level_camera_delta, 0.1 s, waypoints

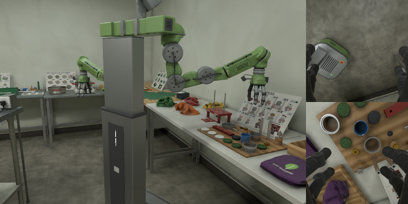R 582 258 1235, 0 100 0, 8 0 100, 79, tips 18 -48 147, 18 48 147, -18 48 147, -18 -48 147. L -546 328 1767, 0 100 0, 10 0 100, 126, tips 18 74 147, 18 -74 147, -18 -74 147, -18 74 147. Base. Camera 530, 0 22 98, 100 -1 0

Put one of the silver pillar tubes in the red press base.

R501501498500500500499t500500500i500501500m500501500r500499500 L499500499500500500500 B523500506
